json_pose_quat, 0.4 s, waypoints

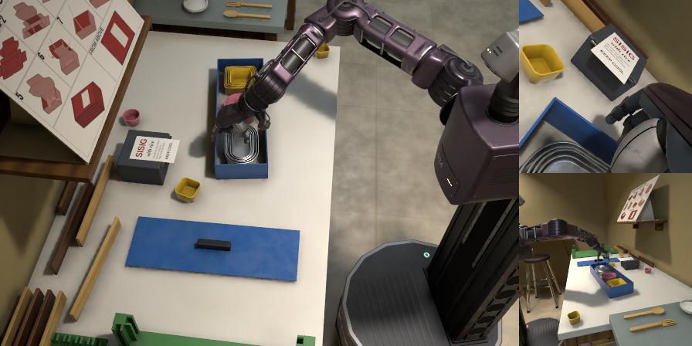R 576 -252 93, 0 0 -100, 98 -20 0, 48, tips 13 -2 105, 13 81 106, 5 37 62, -9 34 55, -19 34 49. Base. Camera 636 701 1196, -9 -60 -79, -99 14 0
{"arm": {"position": [0.576, -0.252, 0.093], "rotation": [0.000, -0.774, -0.633, -0.001], "gripper": 0.048, "thumb": [0.013, -0.002, 0.105], "index": [0.013, 0.081, 0.106], "middle": [0.005, 0.037, 0.062], "ring": [-0.009, 0.034, 0.055], "little": [-0.019, 0.034, 0.049]}, "base": [0.000, 0.000, 0.000]}

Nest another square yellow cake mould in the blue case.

{"arm": {"position": [0.696, -0.162, 0.106], "rotation": [0.002, -0.878, -0.479, 0.000], "index": [0.013, 0.081, 0.105], "little": [-0.018, 0.034, 0.048]}}
